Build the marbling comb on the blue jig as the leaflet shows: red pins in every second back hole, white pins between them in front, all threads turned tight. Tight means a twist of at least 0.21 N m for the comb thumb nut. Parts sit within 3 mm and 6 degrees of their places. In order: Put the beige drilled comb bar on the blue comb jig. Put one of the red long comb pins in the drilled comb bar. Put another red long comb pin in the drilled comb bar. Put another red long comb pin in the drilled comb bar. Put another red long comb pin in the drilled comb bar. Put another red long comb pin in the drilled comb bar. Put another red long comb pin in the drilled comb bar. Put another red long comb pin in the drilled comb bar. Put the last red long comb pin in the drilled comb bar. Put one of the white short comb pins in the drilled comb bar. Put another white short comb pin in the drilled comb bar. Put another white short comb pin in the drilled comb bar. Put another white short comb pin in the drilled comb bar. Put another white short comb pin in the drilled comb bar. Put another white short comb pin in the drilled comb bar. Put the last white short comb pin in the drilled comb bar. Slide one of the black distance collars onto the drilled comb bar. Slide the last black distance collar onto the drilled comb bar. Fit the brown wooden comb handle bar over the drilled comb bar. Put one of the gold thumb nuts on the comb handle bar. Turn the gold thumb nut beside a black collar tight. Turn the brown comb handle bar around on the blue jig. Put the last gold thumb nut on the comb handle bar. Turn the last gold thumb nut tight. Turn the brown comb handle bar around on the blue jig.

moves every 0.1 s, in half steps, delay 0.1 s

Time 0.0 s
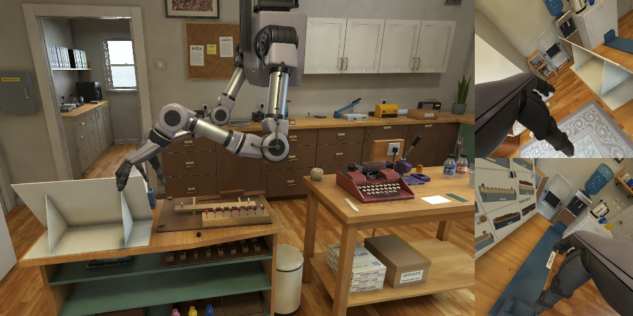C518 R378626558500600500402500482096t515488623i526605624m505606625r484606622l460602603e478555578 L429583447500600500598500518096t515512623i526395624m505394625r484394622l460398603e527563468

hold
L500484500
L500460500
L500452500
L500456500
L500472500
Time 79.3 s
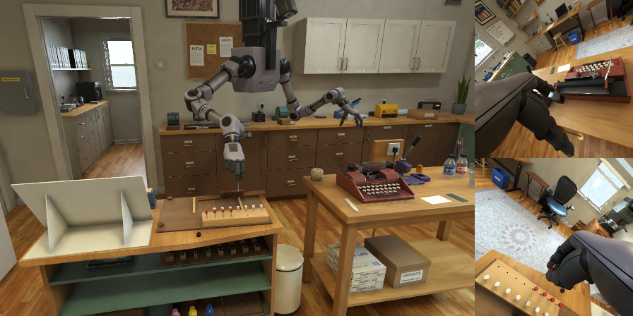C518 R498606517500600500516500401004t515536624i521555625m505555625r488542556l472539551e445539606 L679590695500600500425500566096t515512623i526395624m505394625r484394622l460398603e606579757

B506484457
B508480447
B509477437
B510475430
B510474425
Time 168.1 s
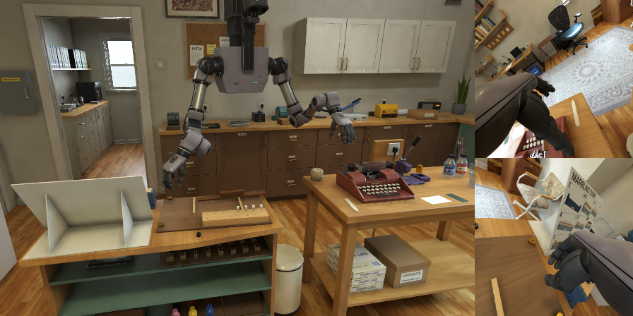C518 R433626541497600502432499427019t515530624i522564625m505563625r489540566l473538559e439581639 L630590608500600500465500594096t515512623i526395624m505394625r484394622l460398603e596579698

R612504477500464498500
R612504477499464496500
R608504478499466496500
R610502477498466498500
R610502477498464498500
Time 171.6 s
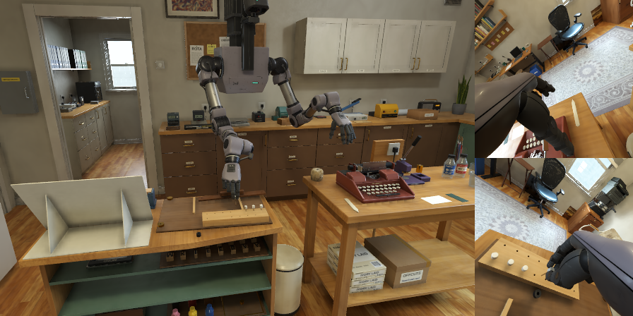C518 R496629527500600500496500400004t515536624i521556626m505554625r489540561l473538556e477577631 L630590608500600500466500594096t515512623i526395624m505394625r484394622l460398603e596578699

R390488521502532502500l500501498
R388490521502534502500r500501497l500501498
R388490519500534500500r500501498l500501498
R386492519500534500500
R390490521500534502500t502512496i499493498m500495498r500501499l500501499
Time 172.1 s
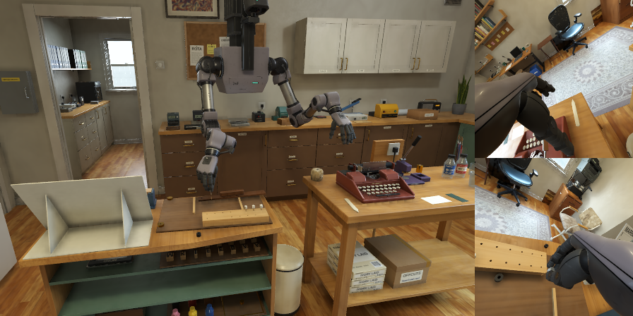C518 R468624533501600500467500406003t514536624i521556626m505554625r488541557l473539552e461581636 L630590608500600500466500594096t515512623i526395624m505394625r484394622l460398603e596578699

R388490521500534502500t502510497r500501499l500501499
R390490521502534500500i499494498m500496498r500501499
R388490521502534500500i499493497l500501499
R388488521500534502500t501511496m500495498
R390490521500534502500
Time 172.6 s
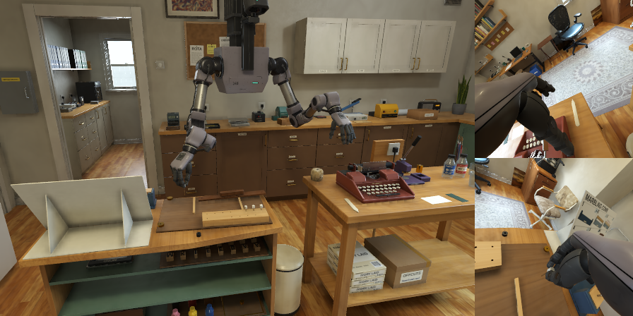C518 R438622538501600500439500421004t515536624i521556626m505554625r488543556l472540551e439581639 L630590608500600500466500594096t515512623i526395624m505394625r484394622l460398603e596578699

R388490521500534500500t501512496
R390490519500534500500t501513496i499492497
R388490521502534502500m500495497
R390490521502534502500
R390488521500534500500
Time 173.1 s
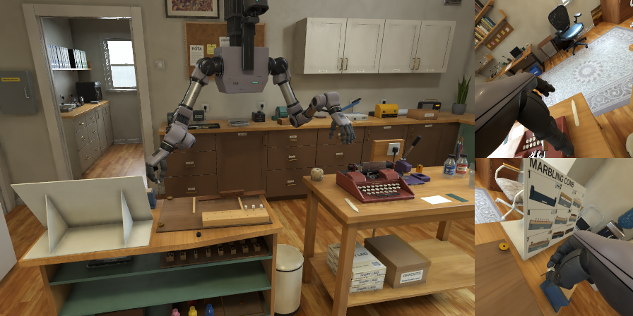C518 R408619544501600500417500444003t515536624i521556626m505554625r488543556l472540551e417573640 L630590608500600500466500594096t515512623i526395624m505394625r484394622l460398603e596578699

R390490521500532500500
R388490521500534502500
R392488520500534502500
R388488523500534500500
R392490520500532500500
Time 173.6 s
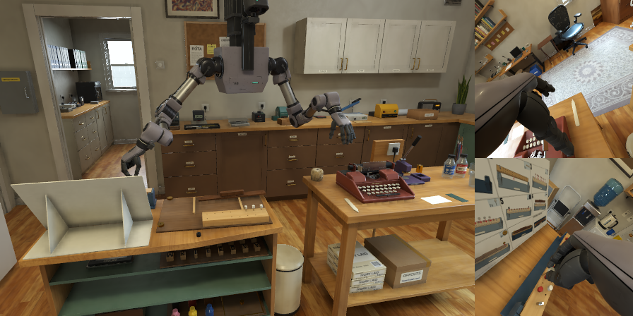C518 R378616550500600500404500472003t515536624i521556626m505554625r488543556l472540551e399560640 L630590608500600500466500594096t515512623i526395624m505394625r484394622l460398603e596578699

R396498520500532502500
R406508518500530500500
R437528513500520500500
R466542506
R494538503500502502500
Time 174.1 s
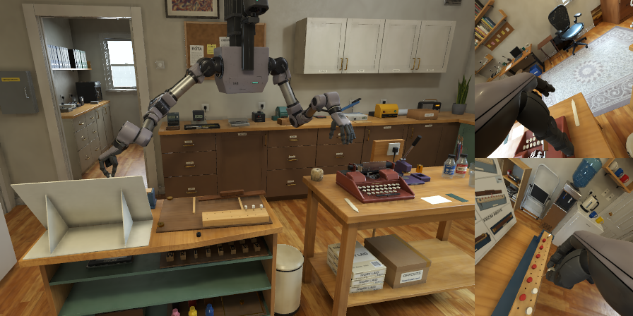C518 R353618554501600500400501499003t515537624i521555625m505554625r488543555l472540550e395553635 L630590608500600500466500594096t515512623i526395624m505394625r484394622l460398603e596579699

R502522500
R500512500t502511496i499493497m500495498
R500508500t501509497i500494498m500496499
hold
R502504500
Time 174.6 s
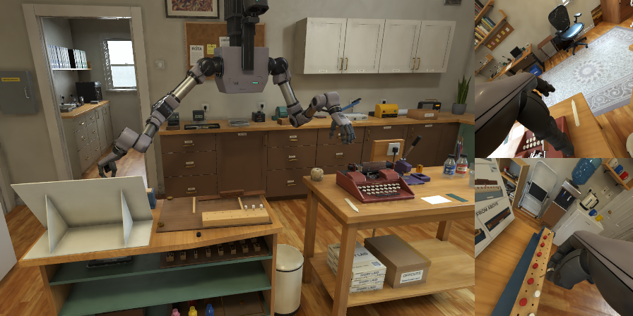C518 R352624555500600500400500500003t515536624i521555625m505554625r488543555l472540550e399556633 L630590608500600500465500594096t515512623i526395624m505394625r484394622l460398603e596579698

hold
hold
hold
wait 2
R496502501
R492504501
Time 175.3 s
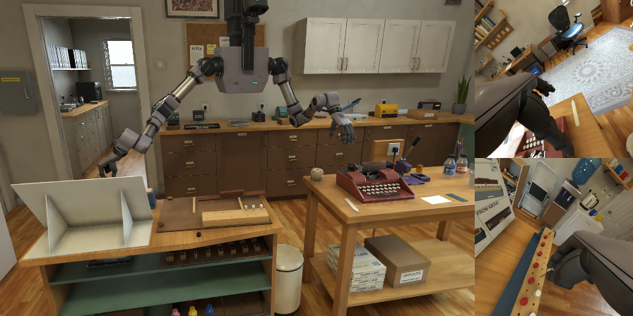C518 R352624555500600500400500500003t515536624i521556626m505554626r488543555l472540550e399557633 L630590608500600500465500594096t515512623i526395624m505394625r484394622l460398603e596579698

R494504501
hold
R500502502
R500504502
R500506500
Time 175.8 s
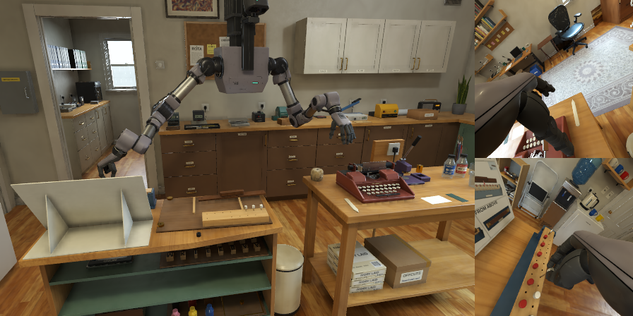C518 R351625555500600500400500500003t515536624i521556626m505554626r488543555l472540550e400557633 L630590608500600500466500594096t515512623i526395624m505394625r484394622l460398603e596579699

R500508500
hold
hold
hold
R502520498500500502500
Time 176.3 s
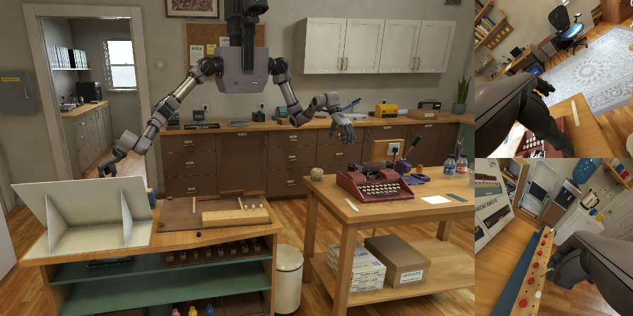C518 R351626555500600500400500500003t515536624i521556626m505554626r488543555l472540550e401557632 L630590608500600500465500594096t515512623i526395624m505394625r484394622l460398603e596579699

R502540498503500504500
R506544499503500504500
R504534499501500504500t501508498i500495499
R502520500t500503499i500498499m500499499
R502510500t500499500i500501500m500501500
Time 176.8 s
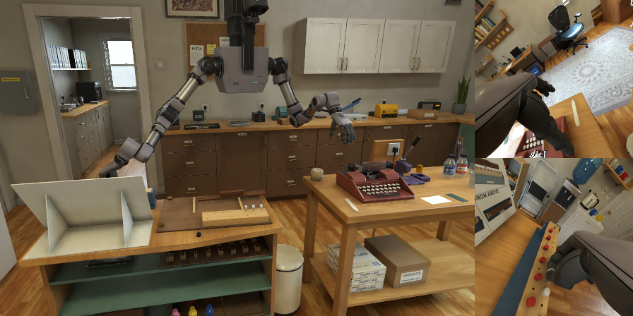C518 R351635555498600501400498500004t515536624i521556626m505554626r488543555l472540550e408561628 L630590608500600500465500594096t515512623i526395624m505394625r484394622l460398603e596579698

hold
Rt500499500i500501500m500501500
Ri500501500m500501500
Rt500497500i500503500m500503500
Rt500495500i501506500m500508500r500499503l500499502
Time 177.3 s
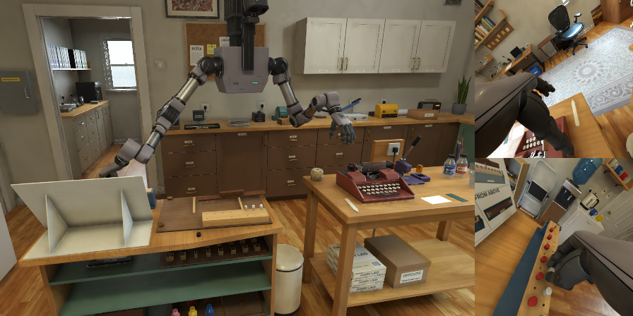C518 R351635555497600501400497500007t515535624i521558626m505556626r488543555l472540550e409561627 L630590608500600500465500594096t515512623i526395624m505394625r484394622l460398603e596579699

Rt500494500r500499505l501498505
R500486500i500502500m500503500r500499505
R504458499t500494500i500502500m500502500r500499505l500499504
R522444496500492502500t500498500i500501500m500501500r500499505l500499504
R557454490500478500500t500501501m500501500r500499504
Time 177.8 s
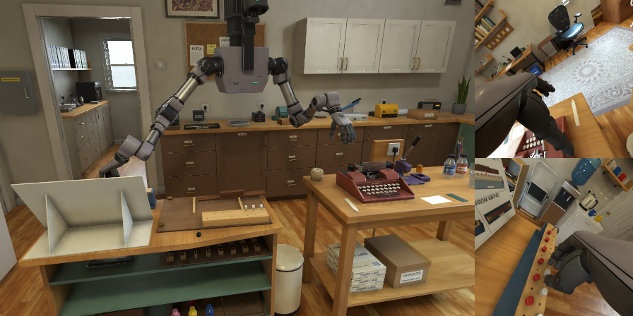C518 R352630555497600501400497499020t515528624i522563626m505563625r489541562l473538556e406561629 L630590608500600500466500594096t515512623i526395624m505394625r484394622l460398603e596579699

R589474485502468498500r500499503
R605490482502464498500t500503500l500500501
R608498480502462498500l500500501
R608504482500462498500
R606504482500462498500
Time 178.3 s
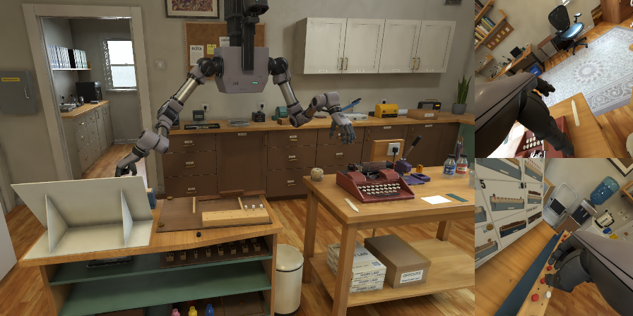C518 R377625551497600501405497470018t515531624i522564626m505564626r489540566l473538559e403563639 L630590608500600500465500594096t515512623i526395624m505394625r484394622l460398603e596579698

R608504482500462498500
R606502480500462500500
R606502482500462500500
R608504482502462498500
R606504482502464498500
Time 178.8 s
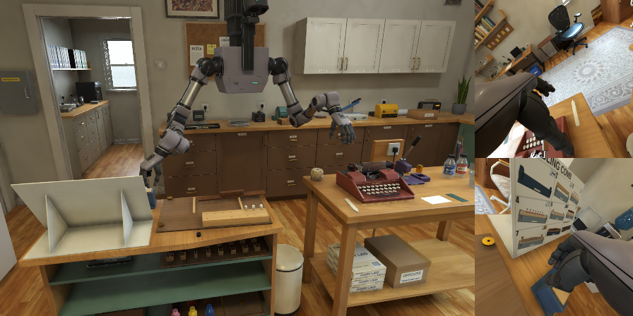C518 R406625546497600500421498438018t515531624i522564626m505564626r489540566l473538559e415573643 L630590608500600500465500594096t515512623i526395624m505394625r484394622l460398603e596579698

R604502480500464498500
R606502482500462498500
R606504482500462498500
R606504482500462498500
R606502482500462498500
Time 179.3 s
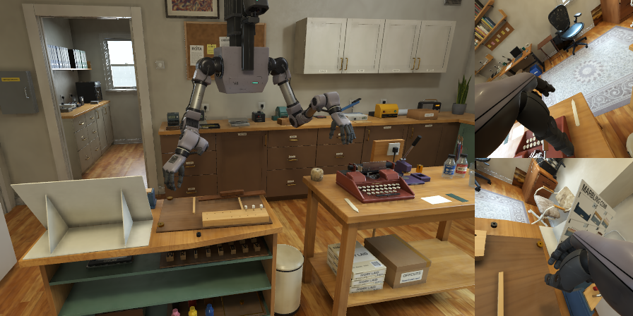C518 R434626541498600500447499415018t515531624i522564626m505564626r489540566l473538559e433580643 L630590608500600500465500594096t515512623i526395624m505394625r484394622l460398603e596579698

R605502482500464498500
R606502482502464500500
R606504482502462500500
R608502480500462498500
R605504482500462498500
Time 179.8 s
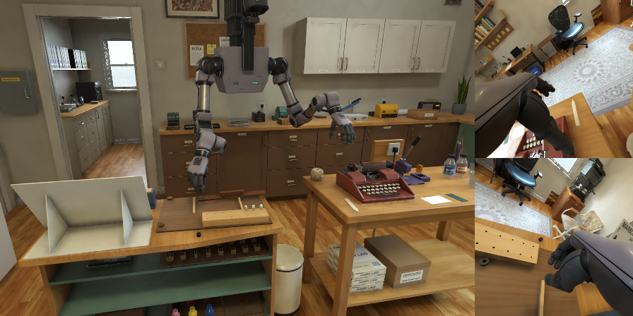C518 R463627536498600500479500402018t515531624i522564626m505564626r489540566l473538559e452583640 L630590608500600500465500594096t515512623i526395624m505394625r484394622l460398603e596579698

R608502482500462498500
R608502482500462498500
R606502482500462498500
R605502482502464498500
R599510483502466498500
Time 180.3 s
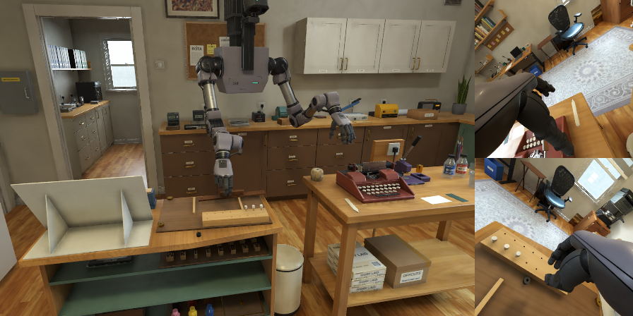C518 R491628531499600500515500401018t515531624i522564626m505564626r489540566l473538559e470580635 L630590608500600500465500594096t515512623i526395624m505394625r484394622l460398603e596579698

R586522483500470498500
R561534490500478498500
R534544494500488498500
R510538498
R500522502
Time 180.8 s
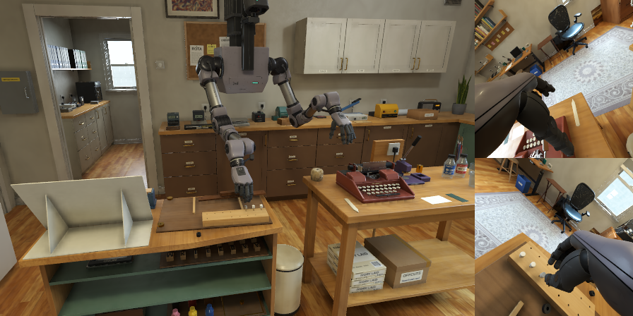C518 R509636528500600501534500406018t515531624i522564626m505564626r489540566l473538559e480574627 L630590608500600500465500594096t515512623i526395624m505394625r484394622l460398603e596579698

R498506500
R500502500500500500500
hold
R500500500
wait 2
R500514500
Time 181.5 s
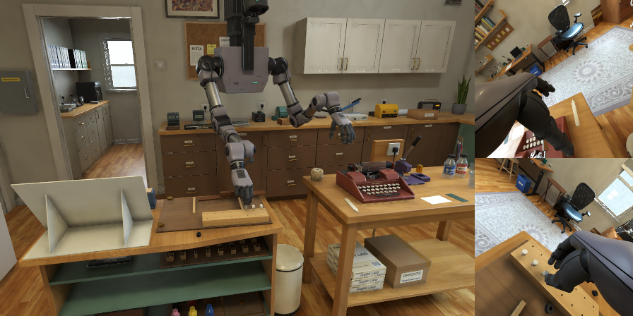C518 R508637528500600500534500406018t515531624i522564626m505564626r489540566l473538559e480574627 L630590608500600500465500594096t515512623i526395624m505394625r484394622l460398603e596579699

R500526500t500501500i500497500m500498500
R500528500t500505500i499494500m500495500
R500524500i499494500m500495500
R500514500t500505500i499493500m500494500
R500506500t500504500i499493500m500494500
